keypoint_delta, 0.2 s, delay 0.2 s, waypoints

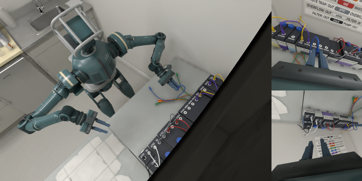R -291 718 256, 79 58 -22, 27 -1 96, 25. L 116 844 544, 64 47 -61, -67 -4 -74, 11. Base. Camera 1039, -16 82 54, 98 19 0

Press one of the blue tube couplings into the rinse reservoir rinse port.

R500500500 L607529517515494510500492495 B500500500
